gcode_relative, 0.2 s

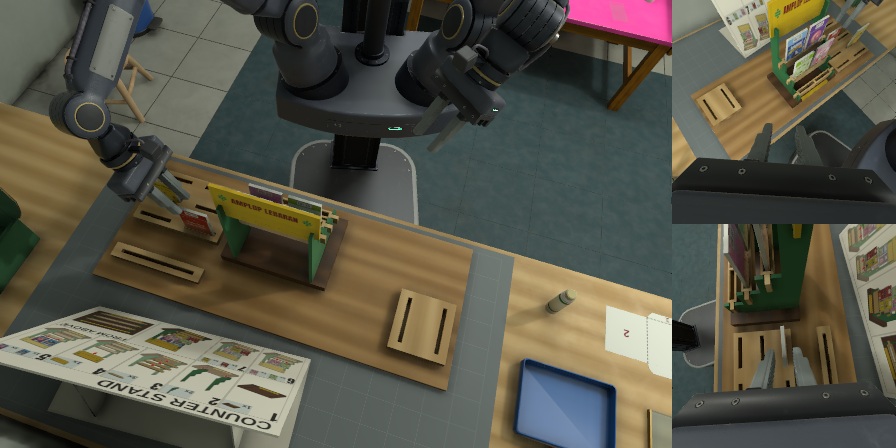R 479 -372 129, 13 47 -87, 96 -26 0, 24. L 410 71 274, 30 -47 -83, -84 -54 0, 31. Base. Camera 914 -93 874, -48 2 -88, -4 100 5

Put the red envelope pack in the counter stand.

T1 G91 G1 X1.9 Y5.3 Z-10.8 A0.0 B0.1 C0.5 S24.0
